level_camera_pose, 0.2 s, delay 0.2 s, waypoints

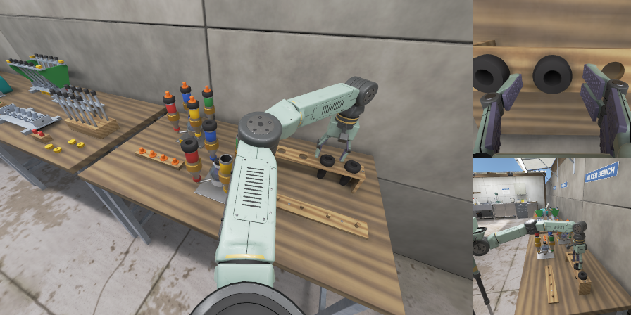R 358 455 524, 0 100 0, -92 1 39, 76. Base. Head 8 42. Camera 592, 0 67 74, 100 0 0
R590614381500600500408501539076 B500500500 E500500

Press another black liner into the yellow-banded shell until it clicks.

R590619381500600500408500538076
